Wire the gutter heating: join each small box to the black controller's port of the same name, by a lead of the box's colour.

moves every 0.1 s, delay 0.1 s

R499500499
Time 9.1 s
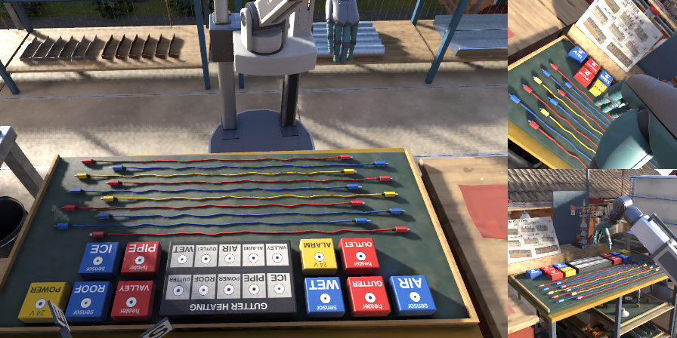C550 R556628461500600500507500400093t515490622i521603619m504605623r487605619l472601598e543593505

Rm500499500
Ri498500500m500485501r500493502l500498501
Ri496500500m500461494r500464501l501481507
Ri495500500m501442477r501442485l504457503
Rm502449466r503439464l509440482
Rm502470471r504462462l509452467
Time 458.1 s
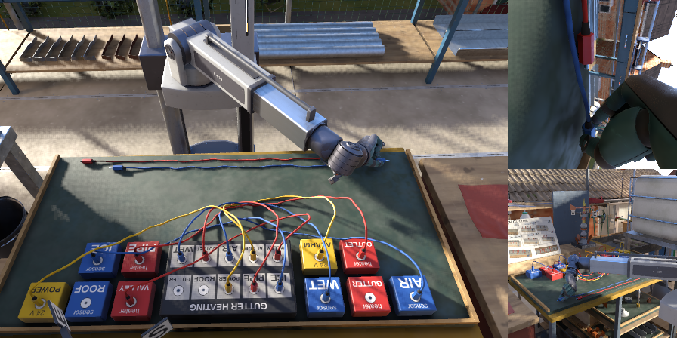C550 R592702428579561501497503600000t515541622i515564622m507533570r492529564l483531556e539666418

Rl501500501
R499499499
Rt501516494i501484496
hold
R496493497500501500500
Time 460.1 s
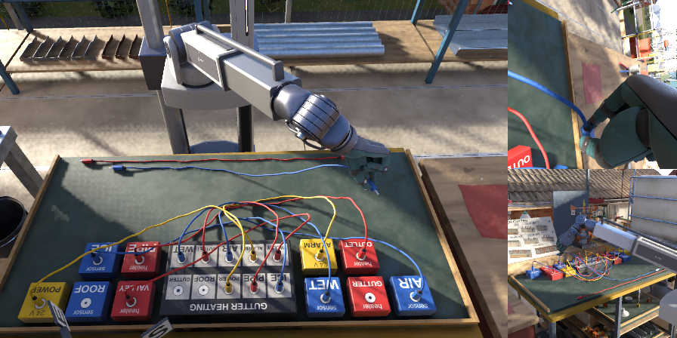C550 R559660370521587456588503547000t514541622i517562622m507533570r492529563l483531556e513620395

R458495469510527504500
R458497471510527503500
R458498474511526502500
R457499476511526501500
R457500478511526499500
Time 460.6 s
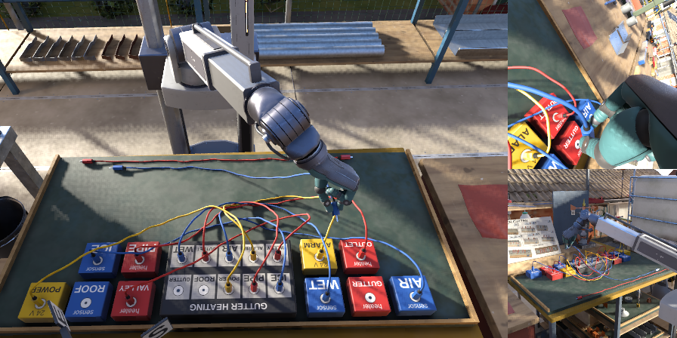C550 R536658354497595470600503500000t514541622i517562622m507533570r492529563l483531556e499615386

R458500479512525498500
R458500480512525497500
R458499482512525496500t507532482i505470488
R458500483512525495500t506529484i503474490
R459500483511525493500t505524488i503479493
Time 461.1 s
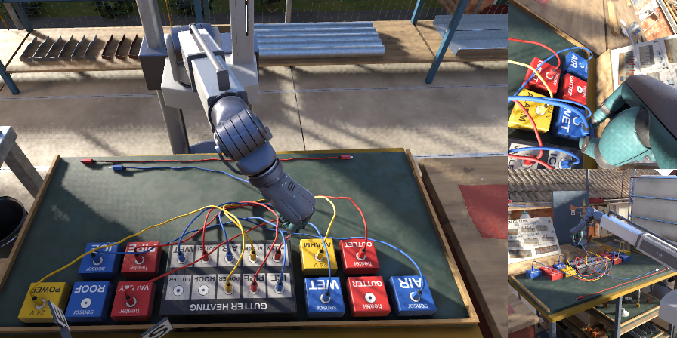C550 R513658344494600496588503454000t515540622i516562622m507533570r492529563l483531556e481614377

R458501483511524492500t503517493i502487497
R457501483511524490500i500486496
R457503482510523489500
R456505482510523487500
R453509482510522485500
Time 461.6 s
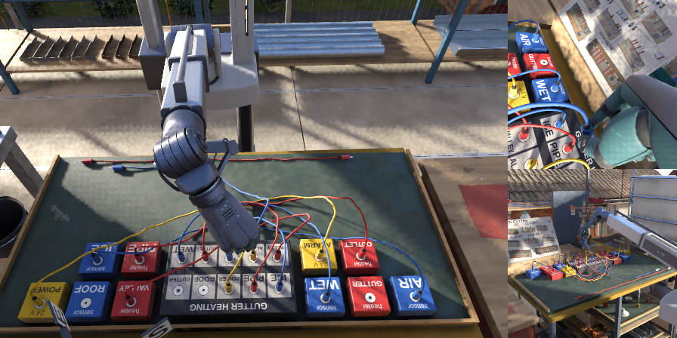C550 R491659335515598516559504420000t516540623i516564622m507533570r492529563l483531556e458618370

R450514483509520484500
R448522485508518482500
R447532488507515481500
R456539493505510484500
R475541497503505491500t502520491i503482495
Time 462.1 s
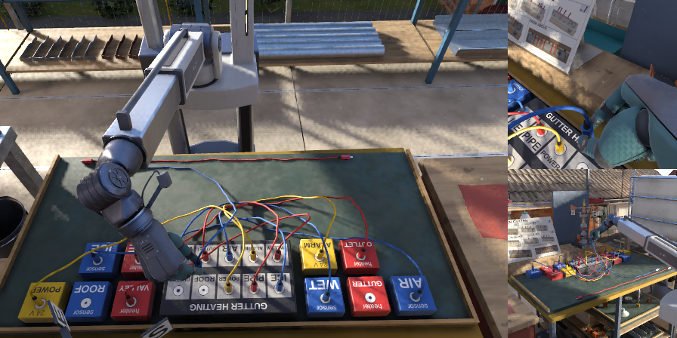C550 R465671327552583520530504405000t516540623i516564622m507533570r492529563l483531556e427637367

R490536499501502496500t502524488i503478493
R497527500t503527486i504474491
R499517500t504530484i505471489
Rt503524488i504479494
R500501500t501518492i502486497
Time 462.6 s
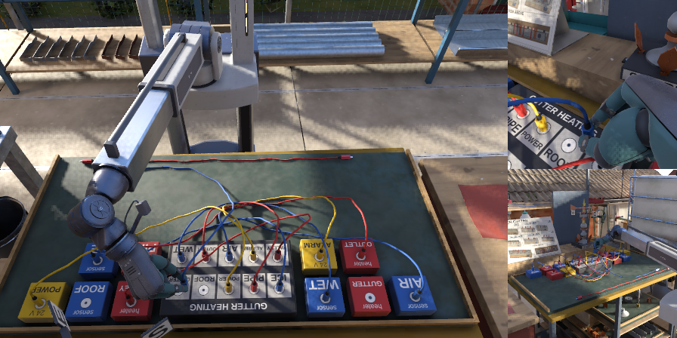C550 R461686327558579520528504404000t516541622i516563622m507533570r492529563l483531556e424649367

Rt502518492
Rt502519492i501483496
hold
hold
R500500500
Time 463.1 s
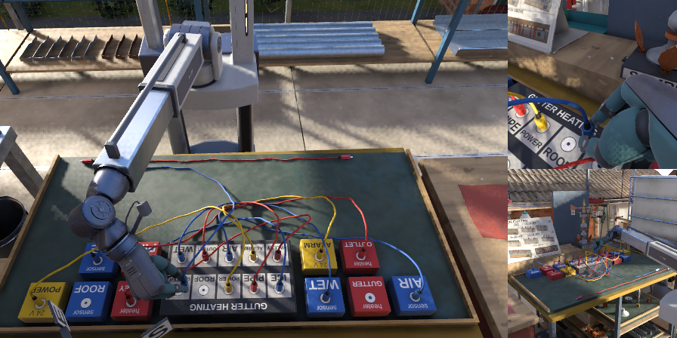C550 R461686327557579520528504404000t515540623i516563622m507533570r492529563l483531556e424649367

Rt502522491
R500500500
hold
hold
R510503502502500499500
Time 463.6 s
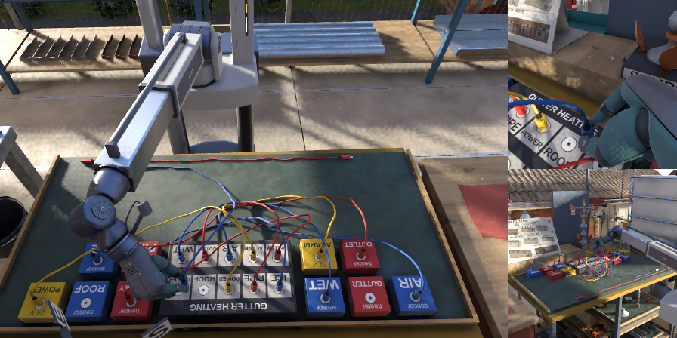C550 R461686327557579520528504404000t515540623i516563622m507533570r492529563l483531556e424649367

R519506503503500498500
R519508503503500497500
R514508502503500497500
R508507501
R502506500
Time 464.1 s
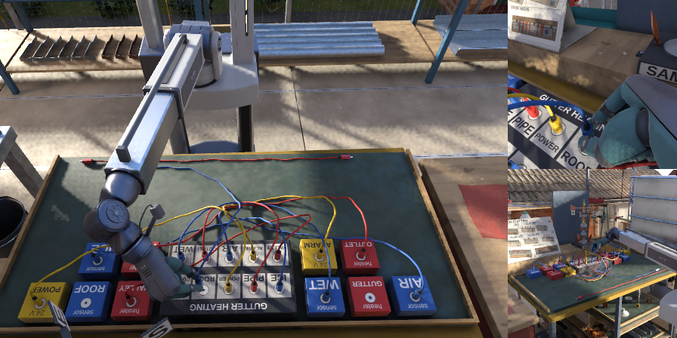C550 R469689328560576524528507404000t515540623i516563622m507533570r492529563l483531556e430653367

R500505500
R499505500
R499505500
R499504500
R500503500
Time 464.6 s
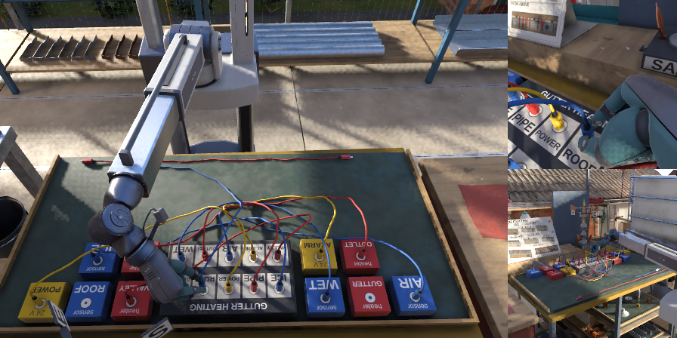C550 R469692329560576524528507404000t515540623i516563622m507533570r492529563l483531556e430655367

hold
Rt503524489i503482495
Rt503527487i504478493
Rt504530485i505475492
R499502500500500499500t503529486i503475492
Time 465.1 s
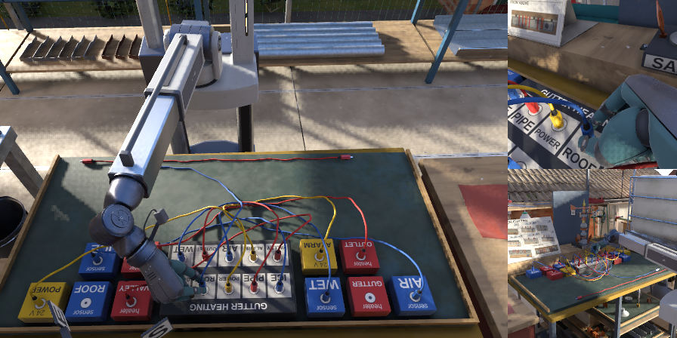C550 R469693329560576523528507404000t515541623i517563622m507533570r492529563l483531556e430656367

R499504499501500498500t502523490i503481495
R499504499500500500500t502524489
R500503500499500504500
R502502500497499511500
R503501500495499516500t502524489i503483495
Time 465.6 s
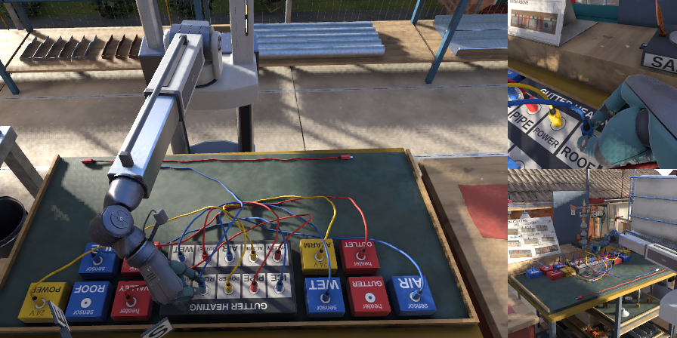C550 R469694329558578523528507404000t515540623i516562622m507533570r492529563l483531556e432655368

R503499501494499519500t502523490
R503499501494499520500i503484495
R503499500494499520500t501522491i502483496
R503499500494499518500t501521491i502484496
R501500499496499511500
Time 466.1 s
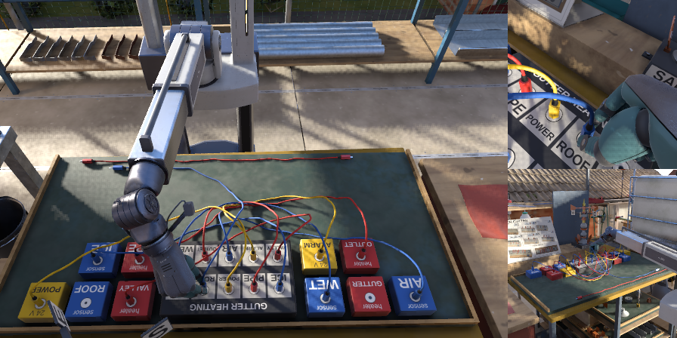C550 R470693329527595514528506404000t516541623i516564623m507533570r492529563l483531556e446647373

Rt501518493i502486497m500500499
R499500499500500501500t500517493i501488497
Rt500519492i501487497
Rt500517493i501489497
Rt501518492i502488497m500499500l501500502
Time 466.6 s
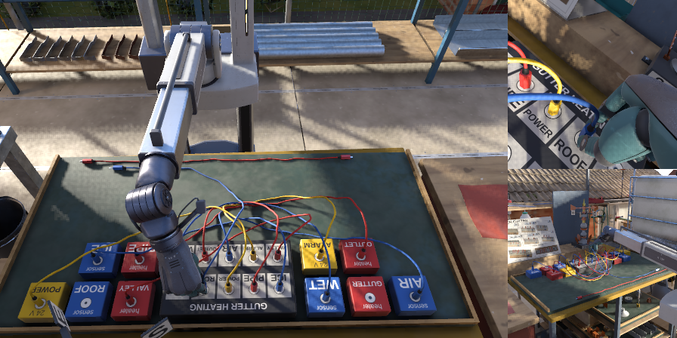C550 R470693329520597512528506404000t516540624i516563622m507533571r492529563l483531556e448646373

R498501499501500497500t502527487i503477493m500500502r500501501l501500503
R498502499502500495500t503532483i504471490m500500501r500501500
R498504499499500496500t504535480i506466487r500500499l501500501
R498506500497500498500t504538477i507463484m500499499
R499509500496500498500t505541473i506461481
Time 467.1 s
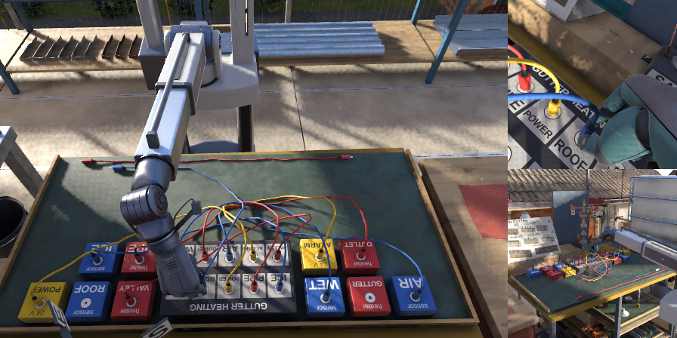C550 R470694329525596511528504404000t516541623i517563622m507533572r492529565l483531557e445648373

R499511500495500499500
R499512500496501499500m500499499
R500513500498503499500
R500512499500509500500
R500510500500515500500
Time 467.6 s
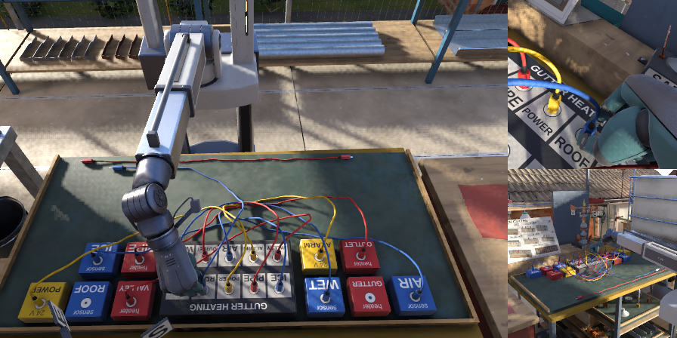C550 R469696329528596504525497403000t518542623i516563622m507533571r492529564l483531557e445651378

R501511500500517500500
R501511500501518501500
R501511500501518501500
R501511500501516501500
R501511500501510501500
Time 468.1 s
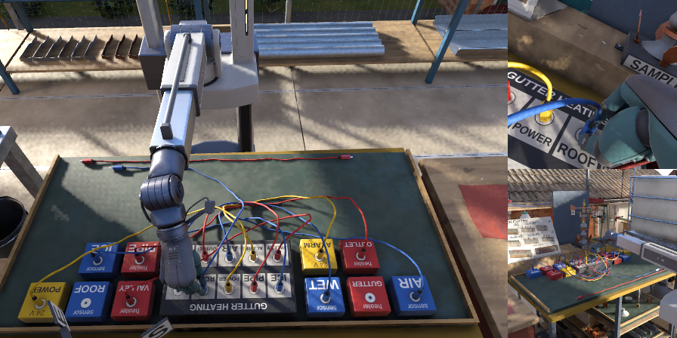C550 R470696329528596495493497400000t516542622i517564623m507533571r492529564l483531557e453652384

R500511499500504500500
hold
R500511499501501501500
hold
hold
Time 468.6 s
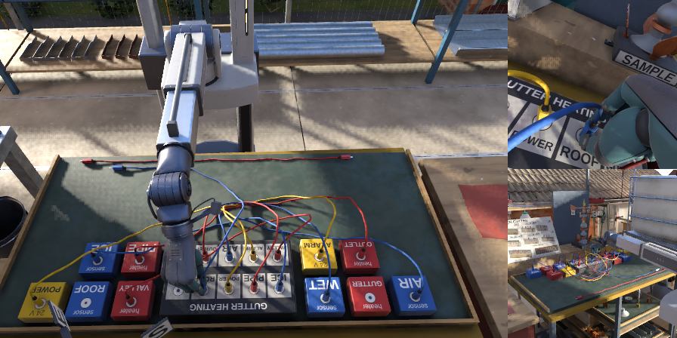C550 R470696329527596493487496401000t515542622i517564623m506533571r492529564l483531557e454652385

R499507499
R499502499
R500500499
R500499499
R499499499
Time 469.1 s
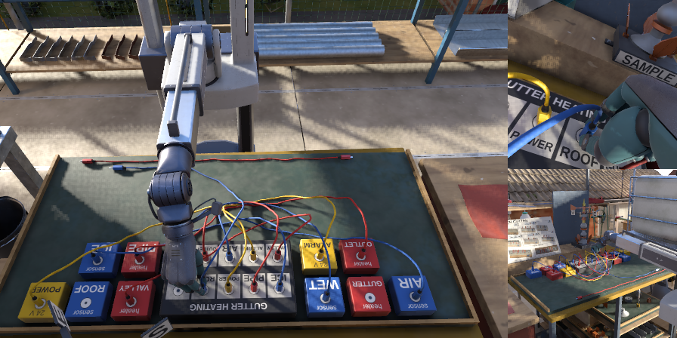C550 R470695329527596494487497401000t515542623i517564623m506533571r492529564l483531557e454651385

R499499499
hold
hold
R499500499t506536477i506463484m501500500r499500500l500500501
Rt503518489i503478493m500500505r499500503l501499505
R499501499t501496498i500496499m500502512r499502510l500501508
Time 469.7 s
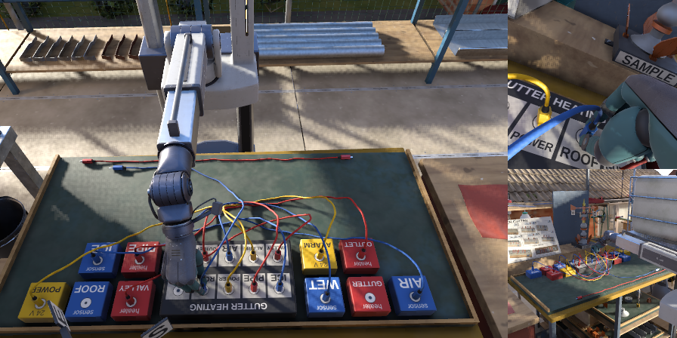C550 R470695329527596494487497401000t515542622i517564623m507533572r492529566l483531558e454651385

R498499499t500487499i498502500m499503514r500501508l500500508
R492489501t500487500i498503500m500503510
R484478504t500489500i498503500m500502505r500501503l500500503
R477469505t500496500m500501502r500501503l500501502
R472463505t500501500i500500501r500501503l500501502
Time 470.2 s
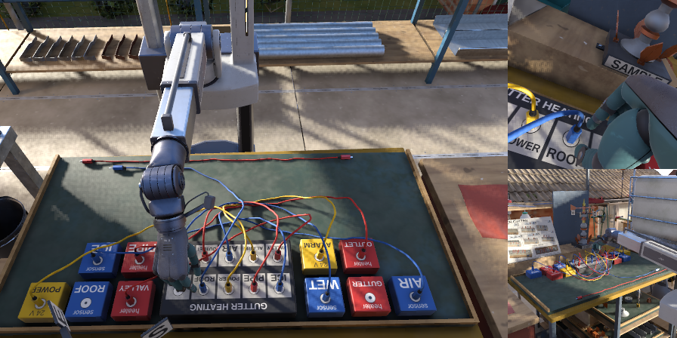C550 R464687330527596493487497401009t515527622i515567623m506536586r492531576l482531566e449644386

R467458507501500501500r500501502l500501502
R461458510501499504500l500501504
R456466516502499509500
R453476521503499514500
R450485525503498517500
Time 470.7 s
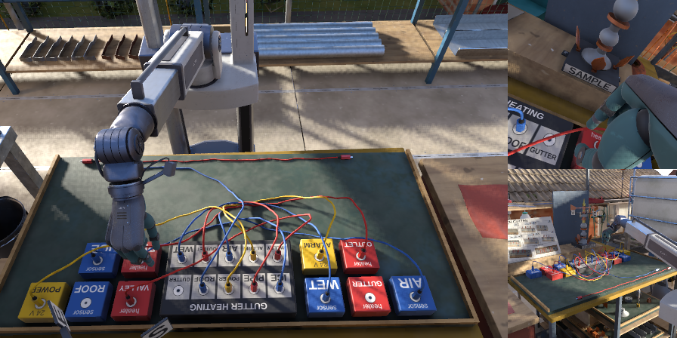C550 R442667338515599496488498401007t515529622i515566623m506536586r492532578l482532570e435625391

R449491526503498518500l500500501
R449496527504498519500
R448498527504498520500
R448500528503498520500
R448501528503498520500
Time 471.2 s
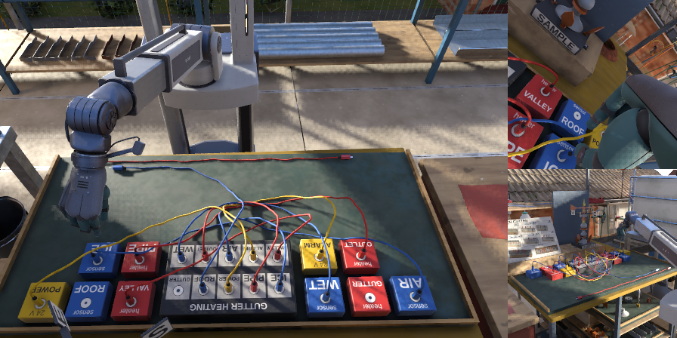C550 R412664353480598501493499400007t515529622i515566623m506536586r492532578l482532570e424622403

R449502528503498521500
R450503528503497522500
R450505529503497523500
R450509529502497523500
R451516529502497523500
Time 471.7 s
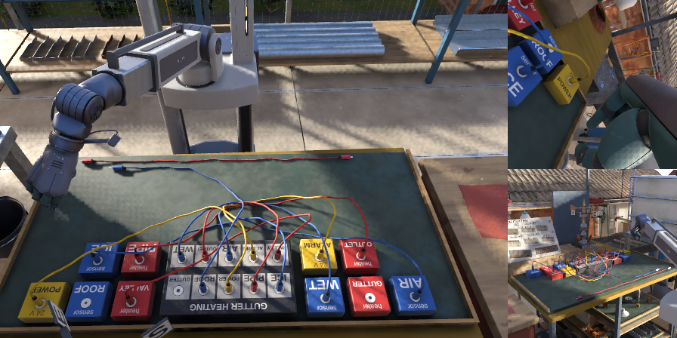C550 R383666368443582502498501400007t515529622i515566623m506536586r492532578l482532570e415629418

R455523528502497523500
R466529523502498519500
R477531516501498514500
R487527508501499509500
R494520503500499504500
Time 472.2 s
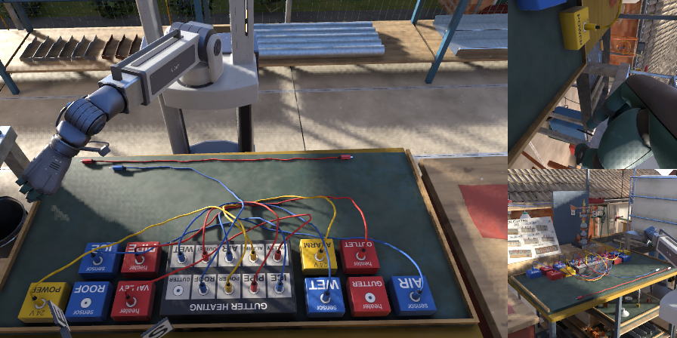C550 R365679379422562501502504400007t515529622i515566623m506536586r492532578l482532570e410647429

R498511501
hold
R500501499
hold
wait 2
B498502500
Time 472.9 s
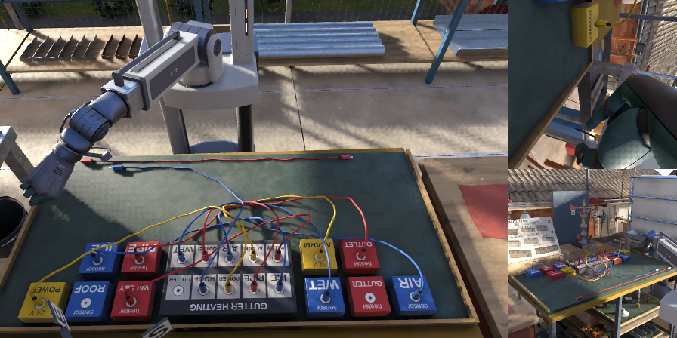C550 R365681380421561500502503400007t515529622i515566623m506536586r492532578l482532570e410650430

B492507500
B482515500
B473522500
B467528501
B462533501
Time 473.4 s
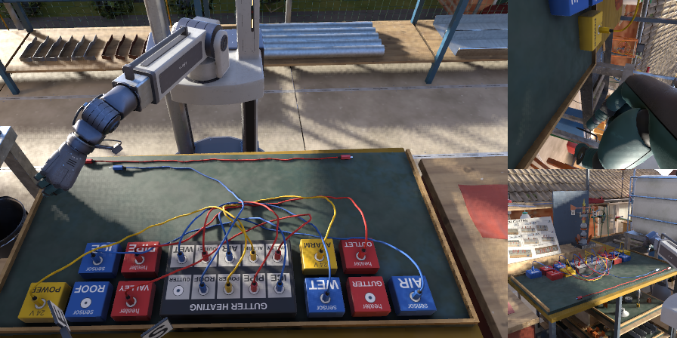C550 R373682391421561500502503400007t515529622i515566623m506536586r492532578l482532570e418650442

B458536500
B457536500
B458535501
B461533501
B465529500
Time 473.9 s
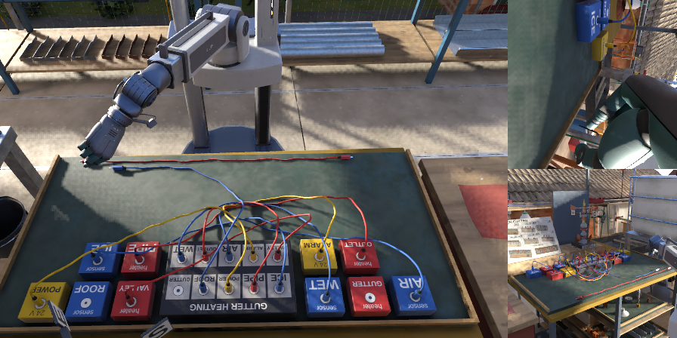C550 R392681415421561500503503400007t515529622i515566623m506536586r492532578l482532570e436650465

B472523500
B481516500
B491509500
hold
hold
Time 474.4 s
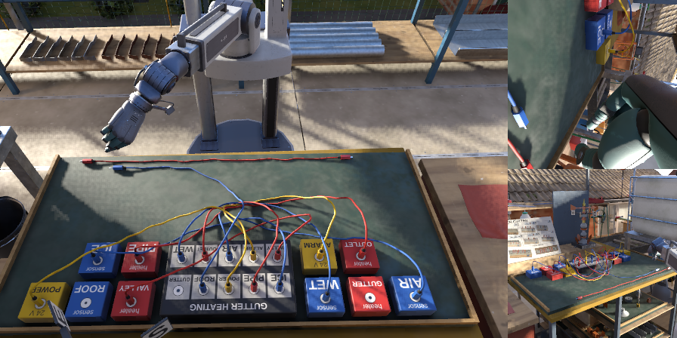C550 R399681424421561500503503400007t515529622i515566623m506536586r492532578l482532570e443650474

hold
hold
hold
hold
R500502499
R499508501
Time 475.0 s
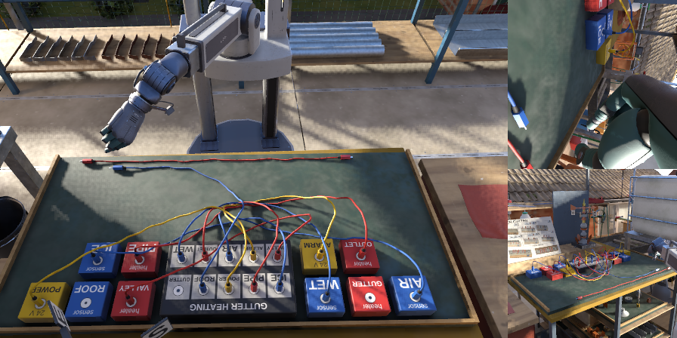C550 R399682424421561500503503400007t515529622i515566623m506536586r492532578l482532570e443650474

R499515502
R499521502
R499523501
R499520501
R500513500
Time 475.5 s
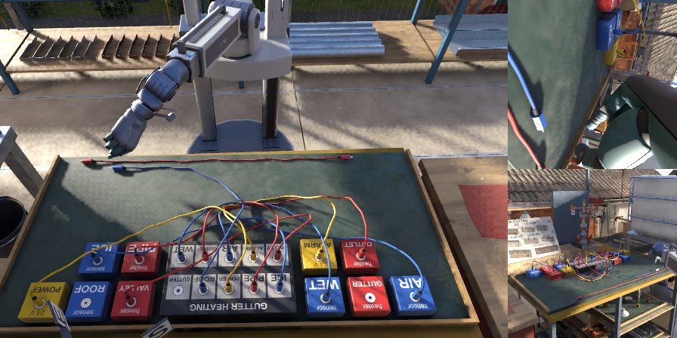C550 R398691425421561500503503400007t515529622i515566623m506536586r492532578l482532570e443658476

R500507499
R500502499
hold
hold
R500512499501500500500
R500524499
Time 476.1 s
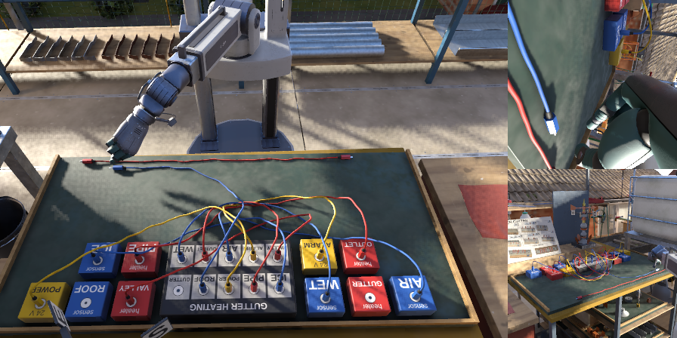C550 R398694425421561500503503400007t515529622i515566623m506536586r492532578l482532570e443661476

R499525499
R499519499
R500514499
R500510500
R500507499
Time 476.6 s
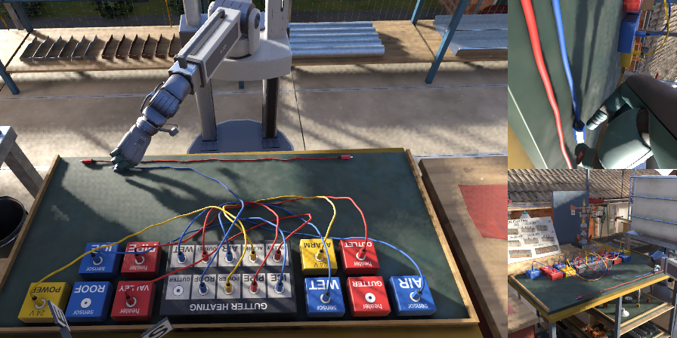C550 R398705425421561500503504400007t515529622i515566623m506536586r492532578l482532570e443669475

R500504499
R500503499
R500503500
hold
R500502499
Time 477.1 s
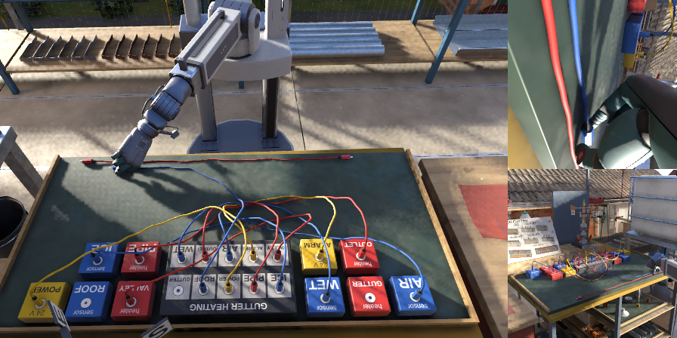C550 R398706425421561500503504400007t515530622i515567623m506536586r492532578l482532570e443670476

Ri500499500
Rt501499501
Rt501501501i501497500
Rt501504500i501494499
R500503499t501505500
Rt501506499i501495499
R499503500t501506500i501497500
R499503500501500500500i500498500
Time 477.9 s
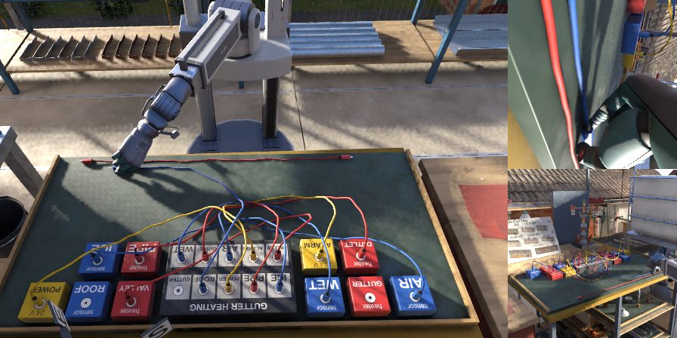C550 R398706425421561500503503400003t514533622i515566623m506536586r492532578l482532570e443670475

Rt501504500i500503500
Rt501505499
Rt501506499
Ri500503500
Rt501504500i500504501
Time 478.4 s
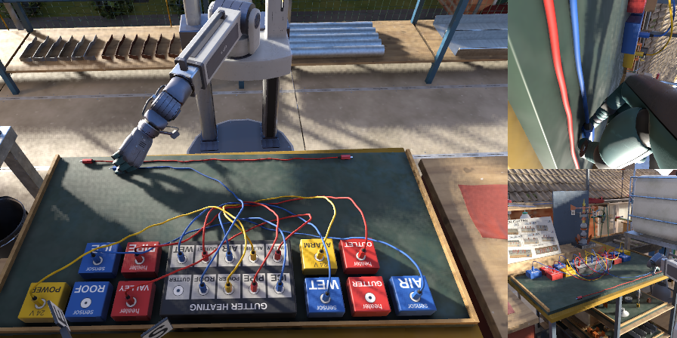C550 R398706425420561500503504400000t514538622i515567622m506536587r492532578l482532570e443670476

Rt502506497i501497500
Rt504519491i503483496m500498496r500499496l501500497
Rt505531482i505470489l501499496
Rt505531481i506466487m500498496r500499496l502499496
Rt505531482i506466486m500498496r500499496l502499496
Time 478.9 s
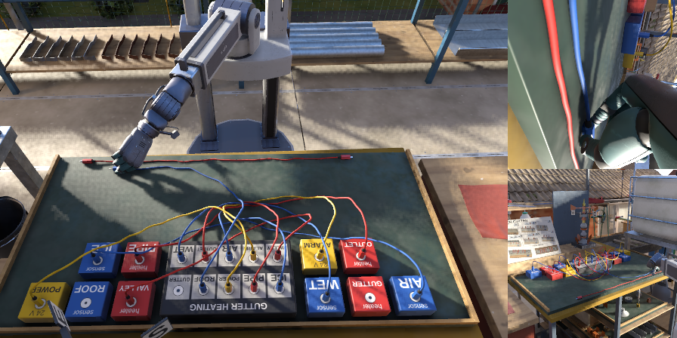C550 R398706425420561500503503400000t515542620i516566622m506536585r492531575l482532567e443670475

Rt504527484m500498496r500499496l501500496
Rt504528484m500498496r500499496l501499496
R499504500m501498496r500499496l501499496
Rm501499496r500499496l501500496
Rt505529483m500499496r500499496
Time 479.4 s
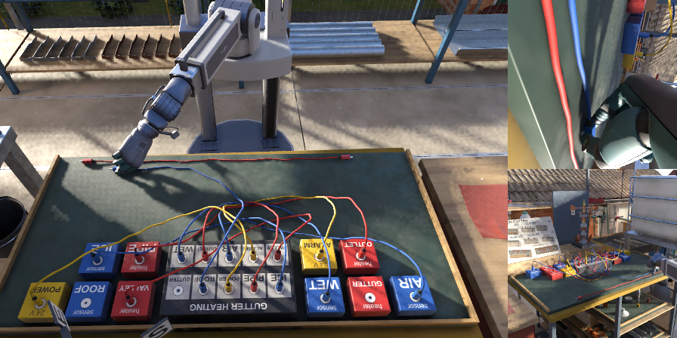C550 R398706425420561500503503400000t515543620i515565622m506536582r492529570l484530561e443670475

Rm500499496r500499496
Rm500499496r500500496l500500498
Rm500499496r500500496
hold
Rt504528483m500499496r500500497
R499503501m500499496
R499502501
R499501500t504528484i506466486m500499497
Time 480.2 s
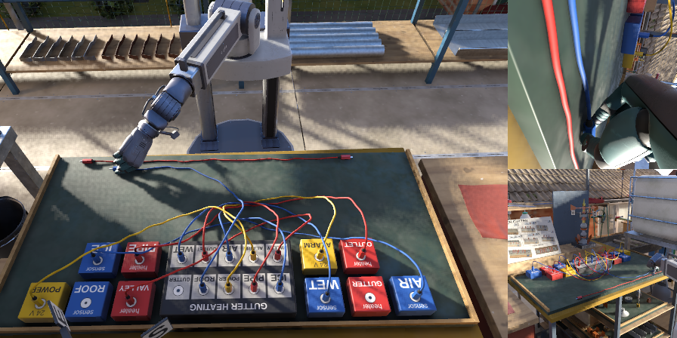C550 R398706425420561500503503400000t515543620i515565622m506535574r492529564l483531556e443670475

R499500500
R499498500m500499497
R500497500
R501494500t503522489i504474491m500499498
R501492499t502514494i502483495m500499498r499500498l500501499
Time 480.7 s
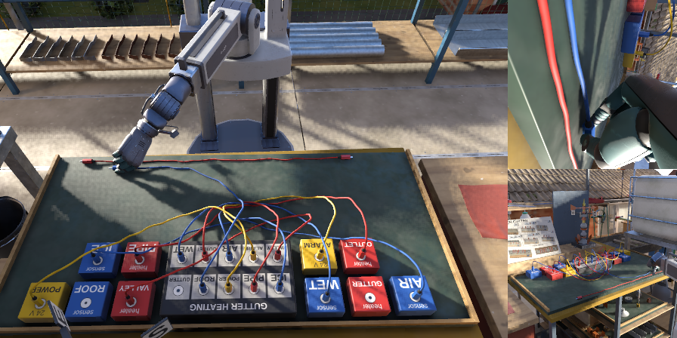C550 R398705425421561501503504400000t515542621i516564622m507533571r492529564l483531556e443669476

R501488499t501511495i502487497l500501500
R502487499
R502492499
R500497499
hold
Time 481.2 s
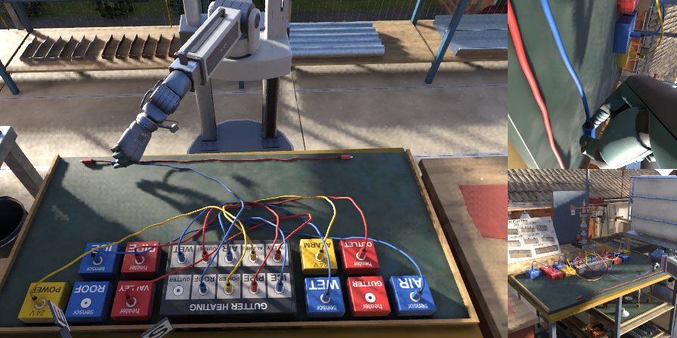C550 R399700425421561500503504400000t515541621i515565622m507532570r492529563l483531556e444665475

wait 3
R501501499
hold
R500501499
hold
hold
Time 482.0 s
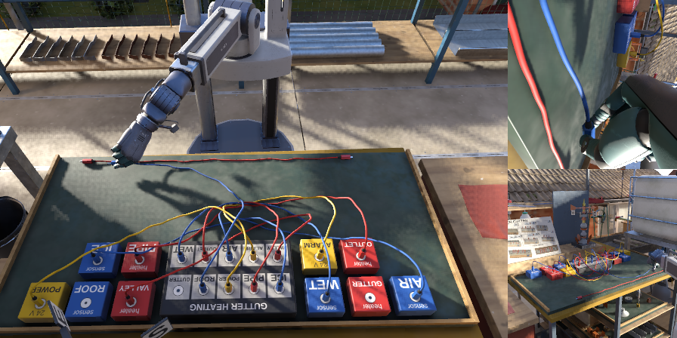C550 R399700425421561501503504400000t515541621i515565622m507532570r492529563l483531556e444665475

hold
B504499500
B514496500
B529492500
B542488500
B550486501
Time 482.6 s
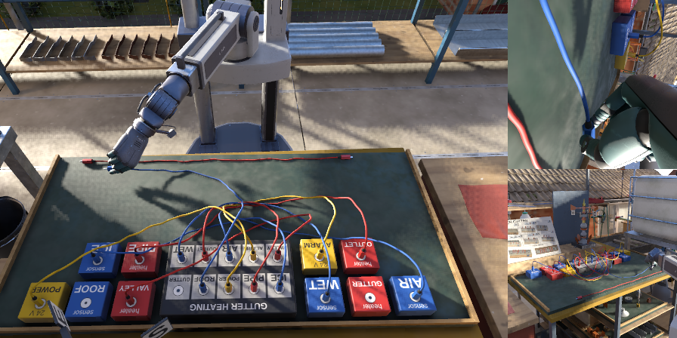C550 R396700413421561500503504400000t515541621i515565622m507532570r492529563l483531556e441665463

B552486501
B548487500
B540488500
B528492500
Rt501512495i502486496l501500501 B514496500
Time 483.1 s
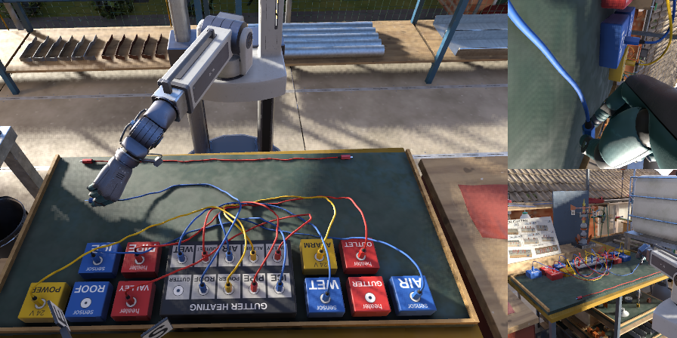C550 R391701389421561501503505400000t515541621i515565622m507532570r492529563l483531556e436665440

hold
hold
hold
hold
R504488498500500499500
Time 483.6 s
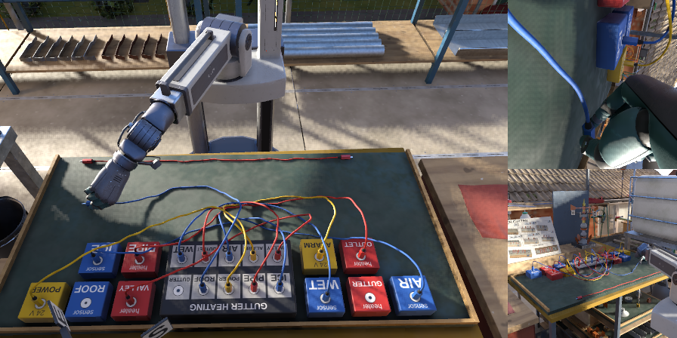C550 R391700389421561500503504400000t515541621i516564622m507532570r492529563l483531556e436665439

R508474497500500498500
R507463493500501495500
R505456487500501492500
R502450480500502487500t501515494i502484496
R500448474499503482500t502518492i503481494
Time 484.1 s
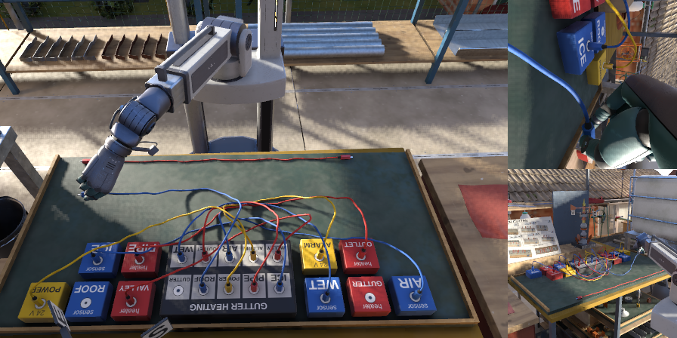C550 R395680383430571502501504400000t515541621i515564622m507532570r492529563l483531556e435644433

R500456468499504478500t503522490i504477493
R499467464498506476500t503525487i505473490
R498480463497507475500t504528485i505470488
R499490464497507475500t505530483i506467486
R499495465496507475500
